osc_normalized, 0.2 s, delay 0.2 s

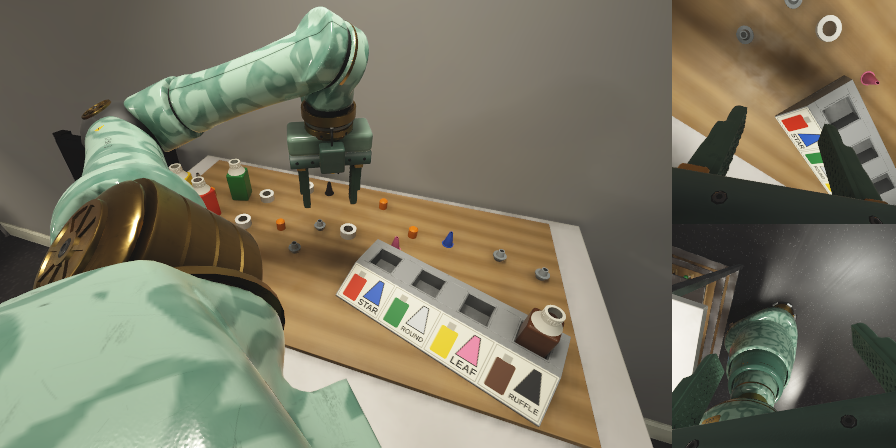R 366 -319 268, 0 1 -100, -22 -98 -1, 110. L 287 442 190, 3 5 -100, 94 -33 1, 62. Base. Head 63 42. Camera 113 75 497, 33 66 -67, 89 -45 0

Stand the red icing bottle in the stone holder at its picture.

[0.000, 0.000, 0.000, 0.000, 0.000, 0.000, -1.00, -0.166, 0.243, -0.028, -0.017, 0.005, 0.190, -0.13, 0.000, 0.000, 0.000, 0.000, 0.000]
